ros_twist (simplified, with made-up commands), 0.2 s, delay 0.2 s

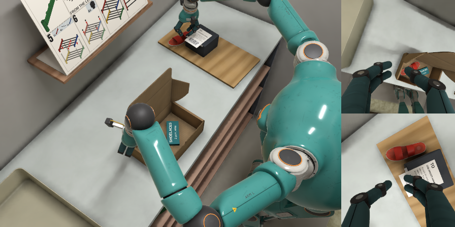R 604 -377 144, 13 -11 -99, -68 -73 -1, 25, tips 0 -22 145, 12 20 147, -12 20 146. L 543 305 282, 30 -14 -94, 6 -98 16, 26, tips 0 22 145, 12 -21 147, -12 -21 147. Base. Camera 228 743 1195, 21 -53 -82, -93 -37 0

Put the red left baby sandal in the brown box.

right_twist: {linear: {x: 0.047, y: -0.130, z: -0.001}, angular: {x: 0.10, y: 0.17, z: 0.23}}
right_gripper: {position: 0.033}
right_thumb: {thumb_x: 0.000, thumb_y: 0.000, thumb_z: 0.000}
right_index: {index_x: 0.000, index_y: 0.000, index_z: 0.000}
right_middle: {middle_x: 0.000, middle_y: 0.000, middle_z: 0.000}
left_twist: {linear: {x: 0.000, y: 0.000, z: 0.000}, angular: {x: 0.00, y: 0.00, z: 0.00}}
left_gripper: {position: 0.026}
left_thumb: {thumb_x: 0.000, thumb_y: 0.000, thumb_z: 0.000}
left_index: {index_x: 0.000, index_y: 0.000, index_z: 0.000}
left_middle: {middle_x: 0.000, middle_y: 0.000, middle_z: 0.000}
cmd_vel: {linear: {x: 0.000, y: 0.000}, angular: {z: 0.00}}
